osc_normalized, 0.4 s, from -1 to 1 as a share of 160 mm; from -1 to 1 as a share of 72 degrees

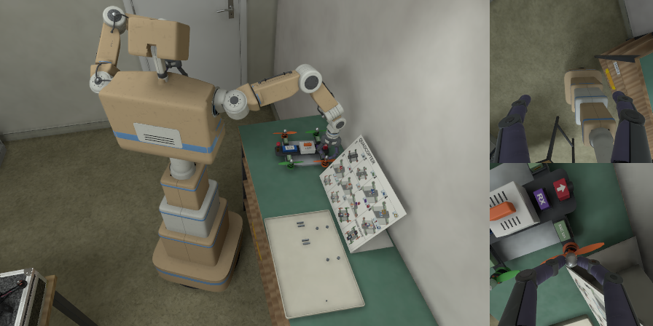R 211 -679 89, 0 0 -100, -9 -100 0, 15, tips 0 -16 146, 0 15 147. L 383 144 280, 0 0 -100, 0 -100 0, 126, tips 0 75 146, 0 -74 147. Base. Camera -941 -568 1293, 64 17 -75, 24 -97 -1

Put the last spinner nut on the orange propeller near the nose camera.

[0.000, 0.001, -0.050, 0.000, 0.000, 0.027, 1.00, 0.000, 0.000, 0.000, 0.000, 0.000, 0.000, 0.000, 0.000, 0.000, 0.000, 0.000, 0.000, -1.00, 0.000, 0.000, 0.000, 0.000, 0.000, 0.000, 0.000, 0.000, 0.000]
